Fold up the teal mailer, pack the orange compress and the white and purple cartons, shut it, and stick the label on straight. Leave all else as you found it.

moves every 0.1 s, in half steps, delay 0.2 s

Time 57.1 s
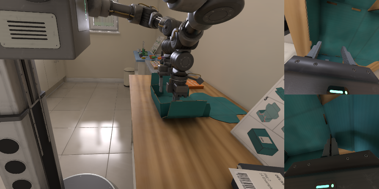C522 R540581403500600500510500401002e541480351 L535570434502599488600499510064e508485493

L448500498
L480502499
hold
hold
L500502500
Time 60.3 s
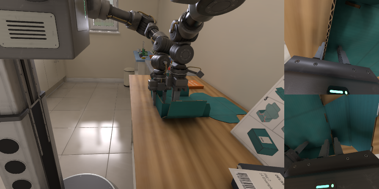C522 R539574404500600500510500400017e542476350 L527590433504599488599497513038e506495494

hold
hold
R507504502
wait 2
R504504502
hold
R506502500500502500511
R525482502500520500500
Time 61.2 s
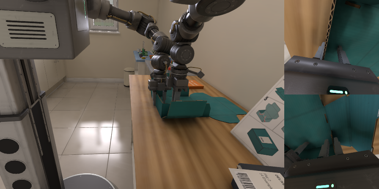C522 R540575404500600500510500400017e542476350 L527590433504599488599497513038e506495494

R552458505500546500523
R565460507498564501500
R563480509500572503515e499498508
R560496508500576500500e494506511
R559500507500576500512e493508514
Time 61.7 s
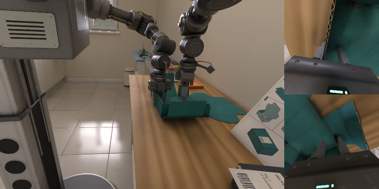C522 R550568405500600500474500403047e542474350 L527590433504599488599497513038e506495494

R559500507500574500500e494510521
R562500507500574500512e491510526
R560500508500574500500e486506533
R562502507500576500508
R553518506500566500500
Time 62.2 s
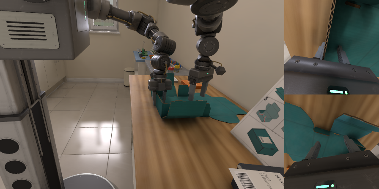C522 R565567407500600500417500444076e540476355 L527590433504599488599497513038e506495494

R545538506500552500500
R528534505499532498500
R514516504
hold
hold
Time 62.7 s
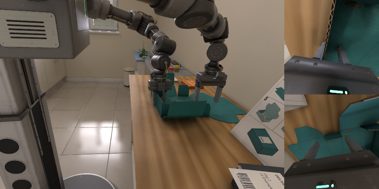C522 R575572408500600500401500487084e534483367 L527590433504599488599497513038e506495493

hold
hold
R506524500
R506544498
R503550500
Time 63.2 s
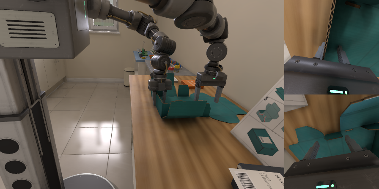C522 R575572408500600500401500487084e534484367 L527590433504599488599497513038e506495493

R501542502
R489530499
R477514498
R476492497
R476474497
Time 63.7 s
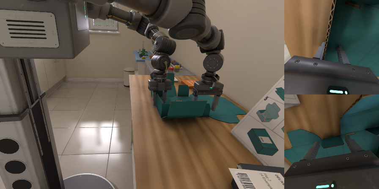C522 R573582407500600500401500487084e531491369 L527590433504599488599497513038e506495493

R472468498
R463472498500500503500e522464465
R455478497e518460469
R447484494e514468467
R444492493e510484472
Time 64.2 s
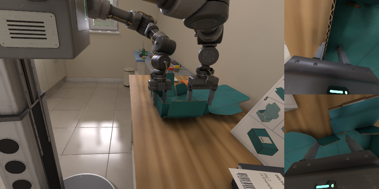C522 R566574406502600500401502487086e539484357 L527590433504599488599497513038e506495494

R444502493498500507494
R448512495
R456518496e501506492
R465522496499498508500e502502499
R473526497499498508492
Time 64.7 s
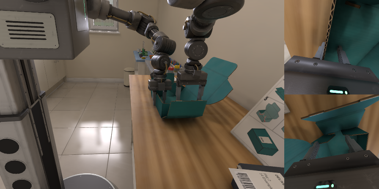C522 R553570405504600500401504488080e542478350 L527590433504599488599497513038e506495494

R480526496e500504503
R489526496498500507486e498508504
R495524497
R496518498 L501510502500500506511
L507470502
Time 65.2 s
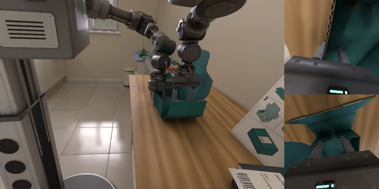C522 R547573404502600500401502487057e542478349 L527590433504599488599497513038e506495493

L513422502500500506524
L515390505
L513390512500504500500e503414516
L516416537506526492500e494424524
L520446559514550485500
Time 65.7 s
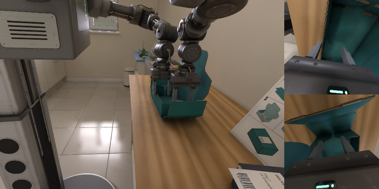C522 R547573404501600500401501487057e542478349 L529573434503599488599499513063e507486495

L522468579517564483500
L524476588517566480500
L522482589517568477500
L522482589519570476497
L522482589520570477500
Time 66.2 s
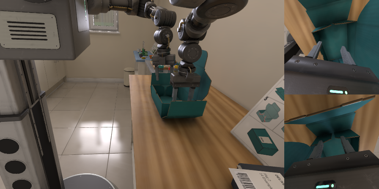C522 R547573404501600500401501487057e542478349 L534561453514599497592485463063e502471505

L524480585520568477500e436482564
L525480587519568476500
L522480587519570476500
L521484585517568477500
L520490586516566478500
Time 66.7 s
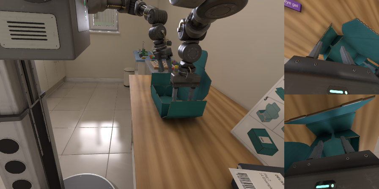C522 R547573404501600500401501487057e542478349 L540555478536593497541481411060e481468526

L511510589507548483500
L504526587495528488500e422520539
L500522558493512495500e453516522
L503508521e484506506
hold
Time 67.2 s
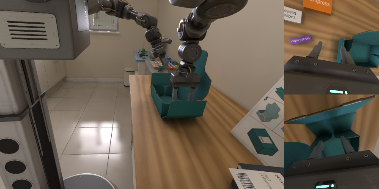C522 R547573404501600500401501487057e542478349 L542556499545588486504482402060e462471536

L505502496500500500500
L502502499
L502508499
L503542492493504501500
L504572480486508499500
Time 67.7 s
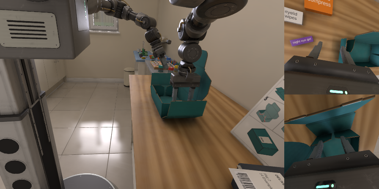C522 R547573404501600500401501487057e542478349 L542557500546588485503481402060e460472537

L507556462486508499500
L508518445489506499500
L512488429490504498500
L511482419493502498500e532496485
L513486412
